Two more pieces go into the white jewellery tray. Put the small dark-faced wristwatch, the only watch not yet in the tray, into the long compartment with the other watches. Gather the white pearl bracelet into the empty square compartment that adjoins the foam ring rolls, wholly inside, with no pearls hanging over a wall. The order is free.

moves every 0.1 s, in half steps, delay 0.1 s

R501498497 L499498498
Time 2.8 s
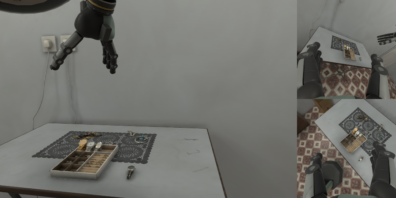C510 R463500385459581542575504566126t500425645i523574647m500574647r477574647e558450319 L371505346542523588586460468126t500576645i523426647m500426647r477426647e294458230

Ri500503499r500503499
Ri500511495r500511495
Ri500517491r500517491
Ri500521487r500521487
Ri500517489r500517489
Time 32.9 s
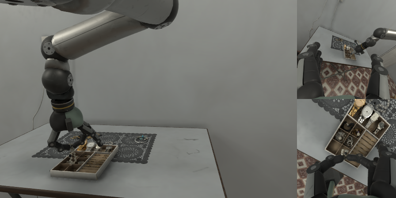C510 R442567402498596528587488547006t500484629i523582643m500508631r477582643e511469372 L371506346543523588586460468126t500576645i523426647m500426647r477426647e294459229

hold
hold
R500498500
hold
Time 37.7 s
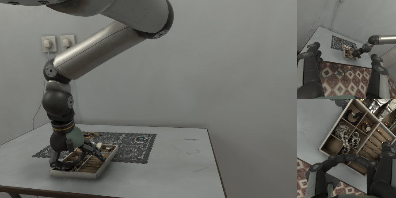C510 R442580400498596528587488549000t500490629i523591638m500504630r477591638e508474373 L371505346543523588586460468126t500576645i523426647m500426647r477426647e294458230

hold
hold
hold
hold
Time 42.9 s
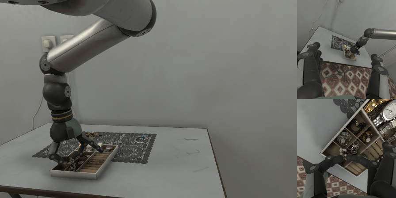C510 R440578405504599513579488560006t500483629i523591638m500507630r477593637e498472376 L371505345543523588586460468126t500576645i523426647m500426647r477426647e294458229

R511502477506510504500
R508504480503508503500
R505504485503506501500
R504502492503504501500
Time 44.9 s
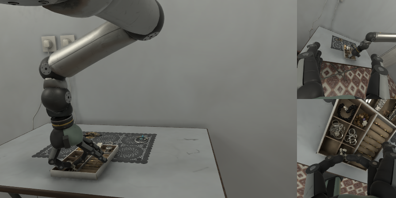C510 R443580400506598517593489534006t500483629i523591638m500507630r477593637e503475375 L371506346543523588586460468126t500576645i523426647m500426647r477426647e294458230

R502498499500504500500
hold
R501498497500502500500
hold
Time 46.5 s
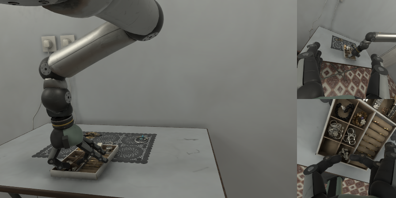C510 R443581400506598517594489531021t500477629i523597634m500516630r477596635e503475375 L371505346543523588586460468126t500576645i523426647m500426647r477426647e294458229

Rt500488503i500504497m500513500r500504497
Rt500487508i500502498m500512503r500504496
Rt500487512m500512508r500504496
Rt500489513m500508510
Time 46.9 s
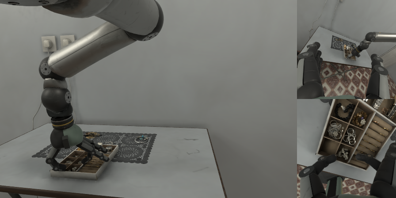C510 R443580400506598517594489531048t500466632i523602630m500531632r477600632e503475375 L371505346543523588586460468126t500576645i523426647m500426647r477426647e294458230

Rt500486512i500502498m500507510
Rt500484509i500503498m500506508
Rt500484506
Rt500484504i500504496
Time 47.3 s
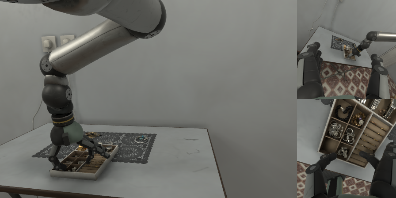C510 R443578400505598517594490531058t500466641i523600632m500542644r477602629e504474375 L371505345543523588586461468126t500576645i523426647m500426647r477426647e294458230

Rt500484502i500502498
Rt500482501
Rt500480501
Rt500478501
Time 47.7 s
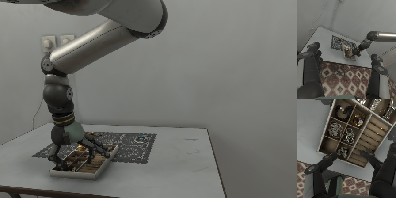C510 R444578400504598517594490532057t500468641i523602629m500543645r477602629e504474375 L371505345543523588586460468126t500576645i523426647m500426647r477426647e294458230

Rt500475502
Rt500472502
Rt500471502
Rt500469502
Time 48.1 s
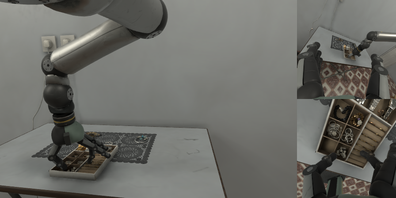C510 R444578400504598517594490531060t500465641i523602629m500543645r477602629e504474375 L371505345543523588586461468126t500576645i523426647m500426647r477426647e294458230

R497512497t500469501
R496502495t500470500e481492507
R499490492502502495500t500474499
R500472489507502495500
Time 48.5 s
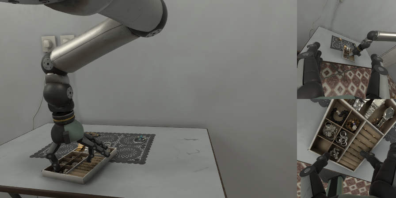C510 R443577400504599517595491531083t500442644i523602629m500543645r477602629e504473375 L371506346542523588586460469126t500576645i523426647m500426647r477426647e294458230

R503454480515502499500t500498501
R508446469522504503500t500512502
R512446462528506507500t500519502 L502498495
R512446462530506506500t500518501e514472493
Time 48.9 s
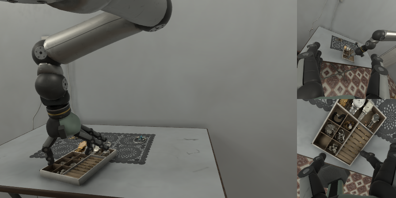C510 R444568396504596529595488527086t500439644i523602629m500543645r477602629e507470374 L371505345543523588586460468126t500576645i523426647m500426647r477426647e294458230

R511450464530506506500t500513500e497462499
R508456469525504506500t500508499e490464501
R506468476518504504500t500504499e482470504
R505478483511504502500e479476506
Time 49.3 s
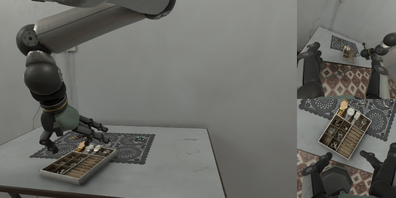C510 R446558389501588547597488521071t500454644i523602629m500543645r477602629e510463372 L371505345543523588586460468126t500576645i523426647m500426647r477426647e294458229

R505488490506502500500e482484504
hold
hold
R499498498
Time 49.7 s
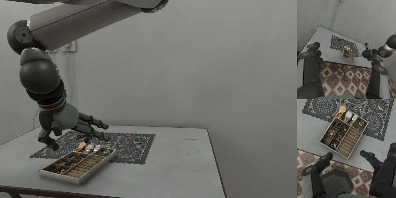C510 R447556388501586551597488519070t500455644i523602629m500543645r477602629e507460373 L371506345543523588586460468126t500576645i523426647m500426647r477426647e294458229

hold
R501506502500502500500
R499520509497504497500
R496536518494508494500
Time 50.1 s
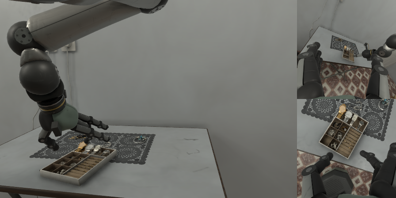C510 R447557389502586551598487518070t500455644i523602629m500543645r477602629e506460373 L371505345543523588586460468126t500576645i523426647m500426647r477426647e294458229

R495550527492512490500
R494558530492514490500
R494558525490512491500
R498548518494508494500
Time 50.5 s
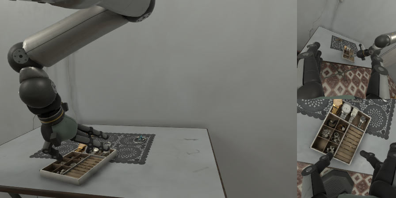C510 R446568394512589545598482511070t500455644i523602629m500543645r477602629e498464376 L370506346542523588586460469126t500576645i523426647m500426647r477426647e294458229

R501538508
R501528502
R501518502
R499512504500500500500
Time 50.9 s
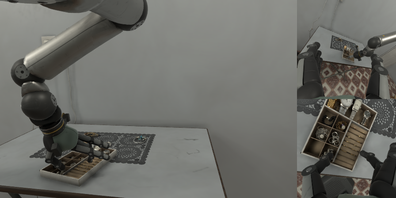C510 R445576396515589542598480509070t500455644i523602629m500543645r477602629e493469377 L371505345543523588586460468126t500576645i523426647m500426647r477426647e294458229

R501510504
R502510499e490500501
hold
hold
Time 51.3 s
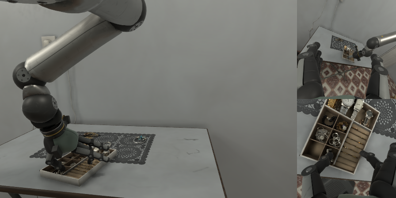C510 R445578397515589542598480508069t500456643i523602629m500543645r477602629e493469377 L371506345542523588586460468126t500576645i523426647m500426647r477426647e294458229

hold
hold
hold
R502486499
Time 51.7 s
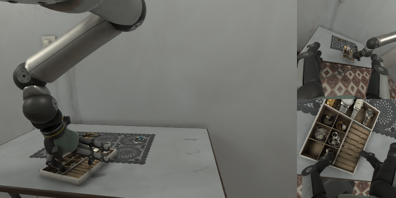C510 R445578397515590542598480509069t500456643i523602629m500543645r477602629e493469377 L371506345543523588586460468126t500576645i523426647m500426647r477426647e294458229

R502470499t500498501
R501456496503500501500t500499500
R501448491
R505436483506500504500
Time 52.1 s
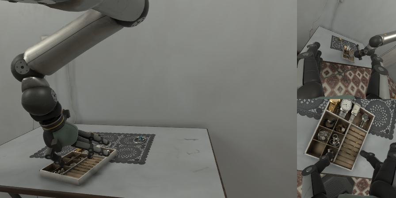C510 R445572397514589543598481509070t500455644i523602629m500543645r477602629e494466377 L371506346543523588586460468126t500576645i523426647m500426647r477426647e294458229

R508428476508498506500e520454491
R509430471511498507500e516444490
R510434473508498506500e504444488
R508450480506500504500e500452489
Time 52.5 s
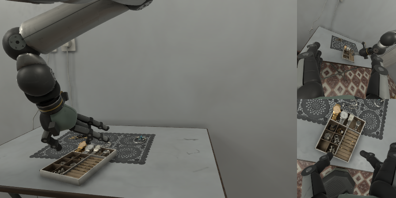C510 R447557392509587549598485509070t500455644i523602629m500543645r477602629e499457375 L371505345543523588586460468126t500576645i523426647m500426647r477426647e294458229

R504468488505500502500e500468494
R502484493
hold
hold
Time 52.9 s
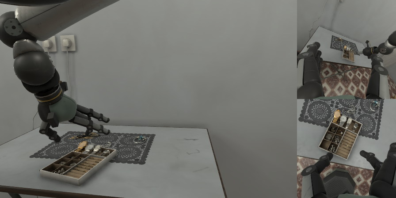C510 R448551390508586551599486509070t500455644i523602629m500543645r477602629e499450373 L371506345543523588586460468126t500576645i523426647m500426647r477426647e294458229

hold
hold
hold
hold
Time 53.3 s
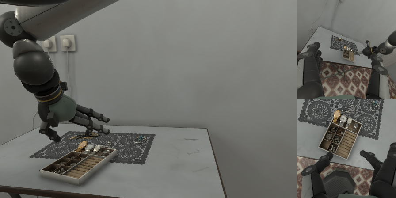C510 R448551390508586551599486509070t500455644i523602629m500543645r477602629e499450373 L371506345543523588586460468126t500576645i523426647m500426647r477426647e294458229

hold
hold
hold
hold
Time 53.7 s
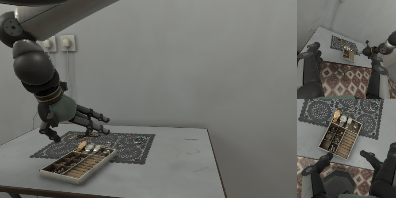C510 R448551390508586551599486509070t500455644i523602629m500543645r477602629e499450373 L371506345543523588586460468126t500576645i523426647m500426647r477426647e294458229

hold
hold
hold
hold
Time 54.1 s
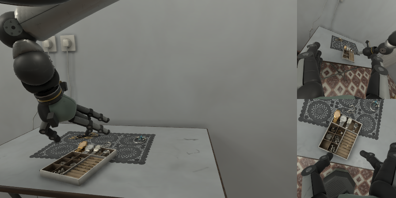C510 R448551390508586551599486509070t500455644i523602629m500543645r477602629e499450373 L371506345543523588586460468126t500576645i523426647m500426647r477426647e294458229

hold
hold
hold
hold
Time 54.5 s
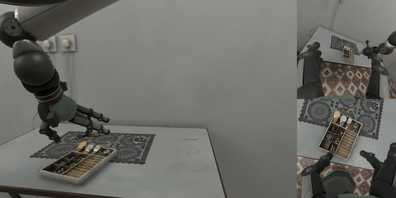C510 R448551390508586551599486509070t500455644i523602629m500543645r477602629e499450373 L371506345543523588586460468126t500576645i523426647m500426647r477426647e294458229

done
